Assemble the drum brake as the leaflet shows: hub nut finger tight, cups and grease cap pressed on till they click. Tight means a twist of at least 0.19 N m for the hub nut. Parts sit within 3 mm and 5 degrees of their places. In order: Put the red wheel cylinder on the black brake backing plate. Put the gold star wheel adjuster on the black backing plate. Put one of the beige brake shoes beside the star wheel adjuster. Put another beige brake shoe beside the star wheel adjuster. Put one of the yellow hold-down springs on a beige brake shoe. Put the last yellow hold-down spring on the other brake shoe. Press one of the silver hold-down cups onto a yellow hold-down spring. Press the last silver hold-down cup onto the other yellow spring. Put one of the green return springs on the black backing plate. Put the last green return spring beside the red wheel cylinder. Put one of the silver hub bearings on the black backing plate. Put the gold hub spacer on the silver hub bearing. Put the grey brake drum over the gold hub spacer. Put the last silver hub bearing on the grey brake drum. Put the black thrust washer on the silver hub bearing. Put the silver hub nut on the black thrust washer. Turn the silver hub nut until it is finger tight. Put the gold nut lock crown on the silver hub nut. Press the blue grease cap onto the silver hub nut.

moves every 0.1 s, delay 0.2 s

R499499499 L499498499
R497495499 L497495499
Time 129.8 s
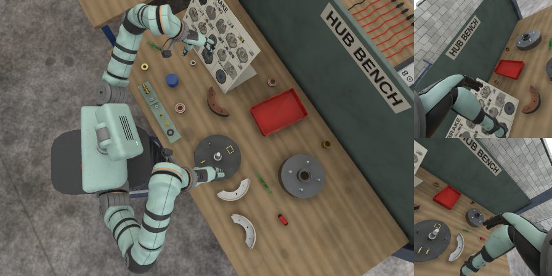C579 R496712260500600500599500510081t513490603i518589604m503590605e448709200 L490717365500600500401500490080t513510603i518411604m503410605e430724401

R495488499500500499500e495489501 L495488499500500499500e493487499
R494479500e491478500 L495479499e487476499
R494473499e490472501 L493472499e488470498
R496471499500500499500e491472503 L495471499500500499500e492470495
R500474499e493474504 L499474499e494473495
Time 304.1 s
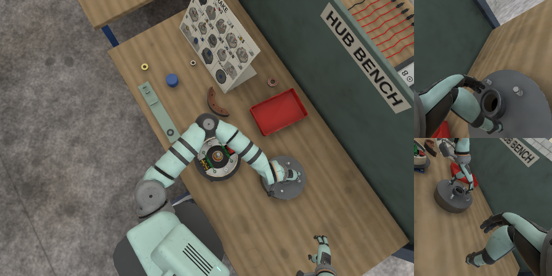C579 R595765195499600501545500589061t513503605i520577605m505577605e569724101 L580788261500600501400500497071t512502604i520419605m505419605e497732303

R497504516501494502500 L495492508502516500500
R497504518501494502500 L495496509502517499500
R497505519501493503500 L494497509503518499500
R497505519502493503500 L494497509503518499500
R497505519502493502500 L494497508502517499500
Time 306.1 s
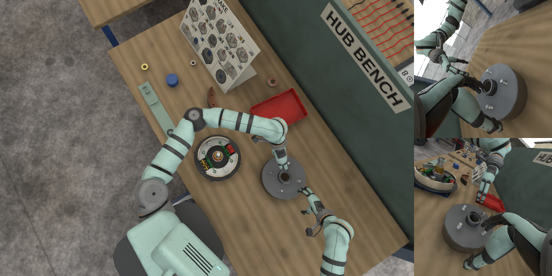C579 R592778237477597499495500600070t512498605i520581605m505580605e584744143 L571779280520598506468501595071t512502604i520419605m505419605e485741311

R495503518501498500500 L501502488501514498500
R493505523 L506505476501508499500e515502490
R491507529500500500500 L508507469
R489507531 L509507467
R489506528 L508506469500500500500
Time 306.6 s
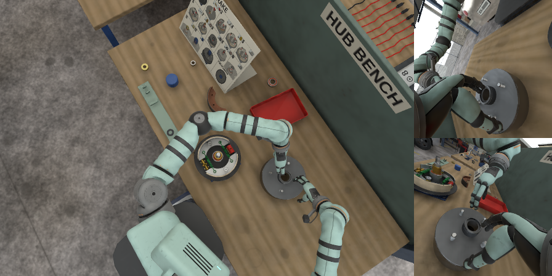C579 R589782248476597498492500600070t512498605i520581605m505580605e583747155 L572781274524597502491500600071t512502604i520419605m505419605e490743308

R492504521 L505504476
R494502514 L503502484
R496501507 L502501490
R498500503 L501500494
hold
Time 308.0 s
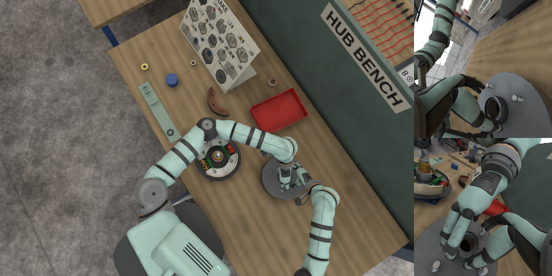C579 R585785261476597498492500600070t512498605i520581605m505580605e580748169 L576785261524597502491500600071t512502604i520419605m505419605e497745302

hold
R499498499
R499499499 L499499499
R498505499 L501504499
R497511499 L502510500
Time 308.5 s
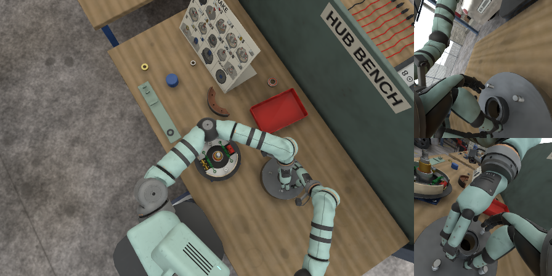C579 R585785261476597498492500600070t512498605i520581605m505580605e580749169 L577785260524597502491500600071t512502604i520419605m505419605e497745302

R497513499 L502513500500501499500
R498512499 L501513500
R498511499 L499512499500500500500
R498510499 L499509499
R499505499 L499505499
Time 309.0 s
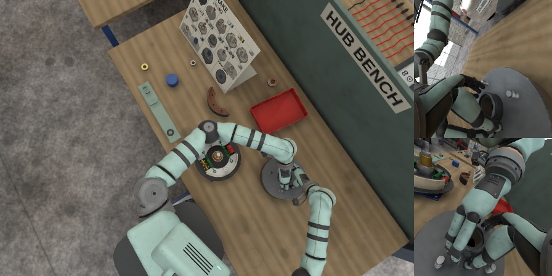C579 R584792261476597498492500600070t512498605i520581605m505580605e579752168 L578792261524597502492500600071t512502604i520419605m505419605e498749301

hold
Rm500502500
Rt500502500i500496500m500497500 Lt500495501i500504501m500502500
Rt500504500i500494500m500495500 Lt500493500i500506500m500505499
Rt500504500i500494500m499495500 Lm500505500
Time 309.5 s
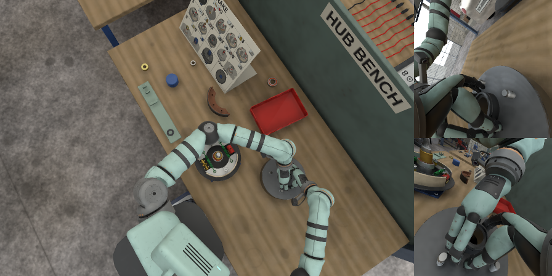C579 R584794261476597498492500600068t512499605i520580605m506578605e579754168 L578794260524597502492500600069t512502604i520420605m505420605e498751300

Rt500504500i500494500m500495500 Lt500495500i500504500m500505500
Rt500504500i500494500m500495500 Lt500494500i500505500m500505500
Rt500504500i500499500m500495500 Lt500494500i500505500m500505500
Rt500504500m500495500 Lt500495500i500505500m500505500
Rt500504500m500495500 Lt500501500i500505500m500500501
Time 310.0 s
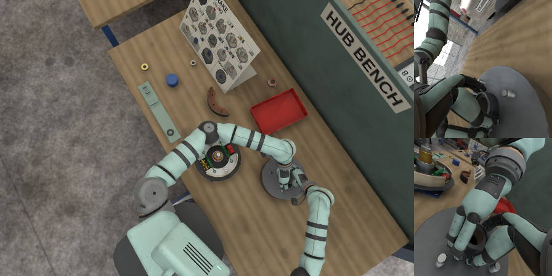C579 R584794261476597498492500600055t513504605i520573605m506571605e579754168 L578794261524597502492500600054t513493604i520428605m505427605e498751300

Rt500504500m500495500 Li500505500
Rt500504500m500501500 Li500505500
Rt500505499i500496500m500497499 Lt500492500i499503500m500504499
Rt501521497i499488500m500489497 Lt501476497i499510498m500511497
Rt503534491i499480498m499481494 Lt503463491i498517496m500518495
Rt504538488i499478497m499480493 Lt503459488i498520495m499520495
Rt506538487i498476496m500479493 Lt503459487i498521495m499521495
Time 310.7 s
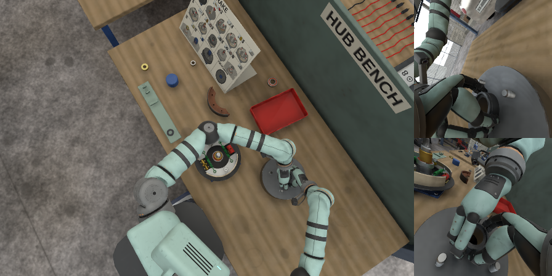C579 R584794261476597498492500600048t512510604i520573605m505567605e579754168 L578794260524597502492500600048t513492604i520434605m505428605e498751300

Rt507538487i498475495m500479493
Rt508537487 Lt503459486
Lm499522494
hold
hold
R493499498500504500500t510537486i497475495 L502498499500504500500
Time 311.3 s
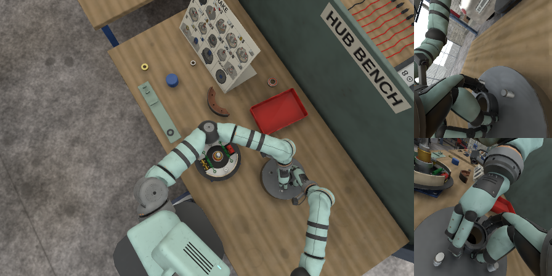C579 R585794261476597498492500600040t509514604i521571605m504563604e579754168 L578794261524597502492500600045t513490604i522436605m505429605e497750301

R491499497500508500500 L505498500500508500500
R490499497500508501500 L506498500500509499500
R490498497500506502500t510536487i498477496 L506498500500507499500
R491493497500503501500 L505493500
R491487498 L504487500t498460486m500521494
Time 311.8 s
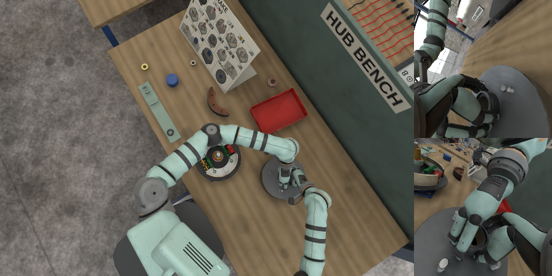C579 R584794261477597501503500600039t504516603i520571605m503564605e580753166 L579794261524597499504500600045t519489604i523435605m505429605e500750298

R491479499 L503479500
R491471499 L501471499
R491465498 L500464499e505480498
R491460498 L500459499
R492457499 L501457500
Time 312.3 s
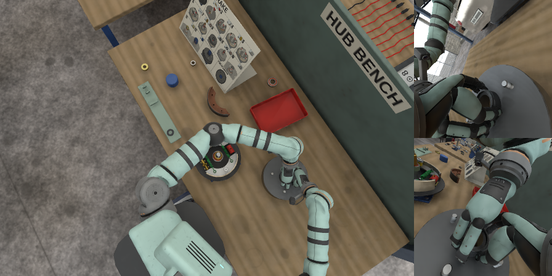C579 R584787261477597501505501600038t500517602i521570605m503565605e581750164 L580787261523597499505500600044t524487604i523432606m505428606e501747298

R492457499t515534488 L501457501
R493457499 L502457501
R493458499 L501457500
R492457498 L500457500
R492458498 L500458500
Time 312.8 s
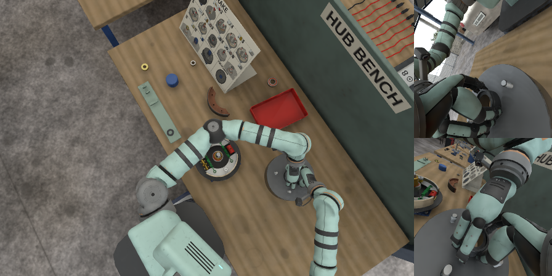C579 R584768261477597501505501600038t499517602i521570605m503565605e582739165 L580768261524597499505500600044t524486604i523432606m505428606e502736298

R492465498 L500465500
R492474498 L500473500
R492483499 L501482500e507498492
R493489499e499494503
hold
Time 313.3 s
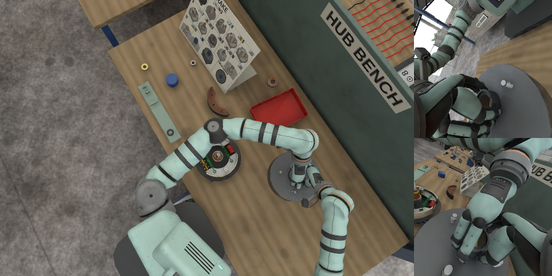C579 R584754260477597501505501600038t499518602i521570605m503565605e582731167 L579754261524597499505500600044t525486604i523432606m505427606e503728297

hold
hold
B498504500
B495513500
B492522499
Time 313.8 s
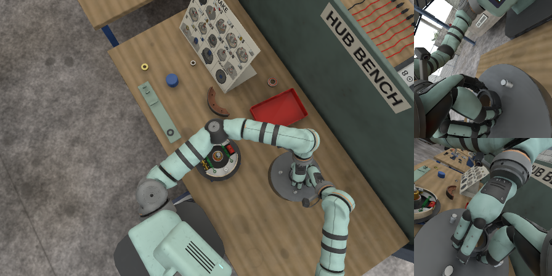C579 R584754261476597501505500600037t498518602i521570605m503565605e581729167 L580754261523597499505499600044t525486604i523432606m505427606e503728297

B489531499
B485539500
B483546500
B481551499
B479556499
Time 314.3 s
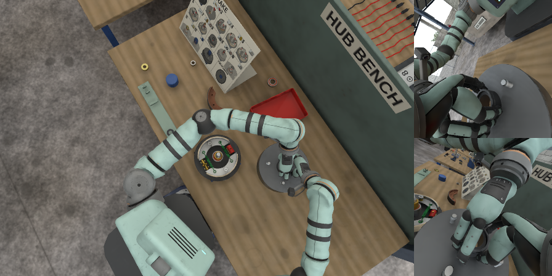C579 R568754273477597501505501600037t498518602i521570605m503565605e566729179 L564754273524597499505500600044t525486604i523432606m505427606e488729309

B477560499
B476563499
B476564499
B477563499
B477561499
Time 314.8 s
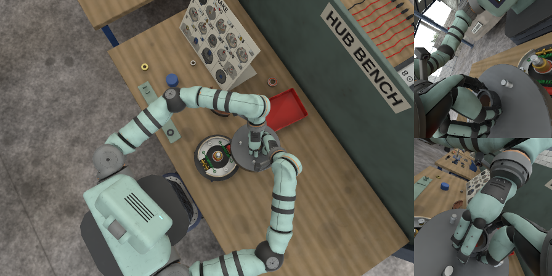C579 R541754294477597501506501600037t498518602i521570605m503565605e538729200 L536754294524597499506500600044t525486604i523432606m505427606e461729330

B478558499
B480554499
B483548499
B485541499
B487533499
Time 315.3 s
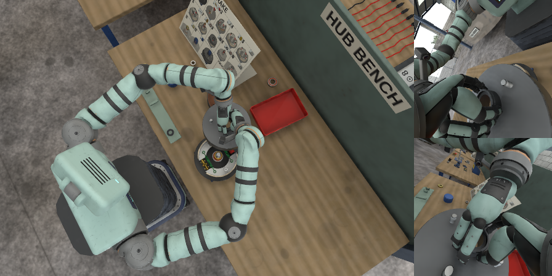C579 R517754313477597501506501600037t498518602i521570605m503565605e516729216 L513754313524597499506500600044t525486604i523432606m505427606e440729347

L502493497500500499500 B490524499
B494516500
hold
hold
hold
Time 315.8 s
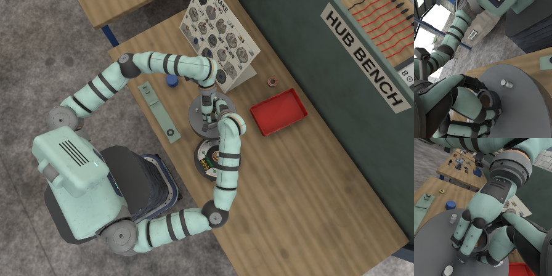C579 R505754322477597501507501600037t498518602i521570605m503565605e503729227 L501754322524597499507500600044t525486604i523432606m505427606e426729358

hold
hold
hold
R492492489501497500500 L500492490499497499500
R495493477501495501500 L503493478499495499500
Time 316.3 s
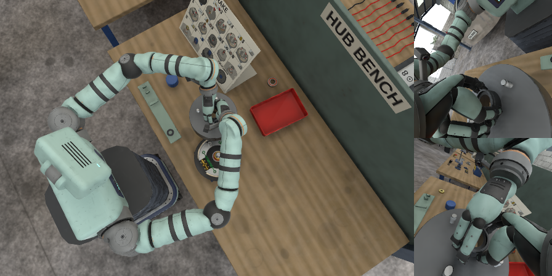C579 R506754321476597501507501600037t498518602i521570605m503565605e502729227 L502754322524597499507499600043t525486604i523432606m505427606e426729358

R498493468501493501500 L506493469500494499500
R499493463501492501500 L506493464500493499500
R498493462501492501500 L506493463500492499500
R498493463500492500500 L505493464499492499500
R498494464500491500500 L504493465499492499500
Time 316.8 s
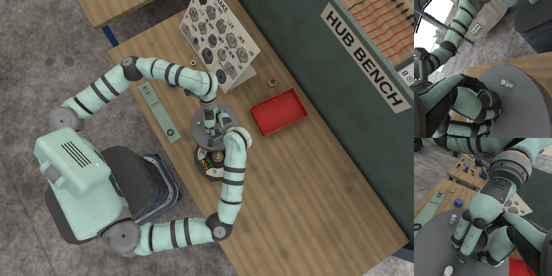C579 R508754306476597499496500600037t498518602i521570605m503565605e505732214 L504754305523597502496499600043t526486604i523432606m505428606e429728354

R498494465500491501500 L505493466499492499500
R498494466500492501500 L505493468499492498500
R497493470501493500500 L504493472500493498500
R496493477500495500500 L503493480500495499500e506493487
R495493485500496501500 L501492488499497499500
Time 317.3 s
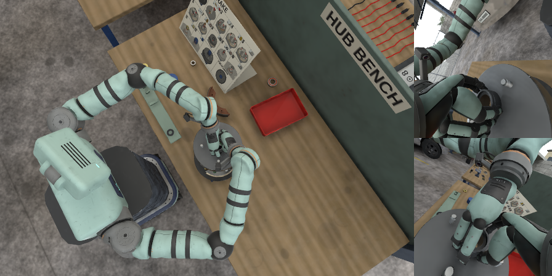C579 R511755287477597496482500598037t498518602i521570605m503565605e505733200 L506755287523597505482499598043t526486604i523432606m505428606e434727346

R494493492 L501492496499498498500
R494493496500498500500 L501492499
hold
R494493498 L500492502
L500492502500499499500
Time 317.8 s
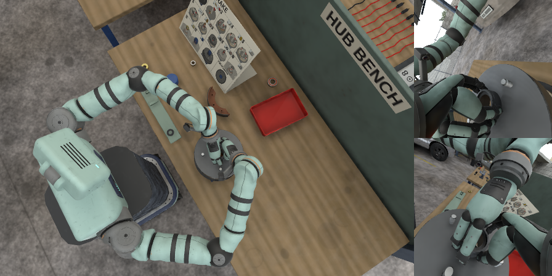C579 R511755283477597494479501598037t498518602i521570605m503564605e505733197 L507755282523597505479500598043t526486604i523432606m505428606e435725344

hold
L499492503
hold
R493493500
R494496502501500501500 L500495506
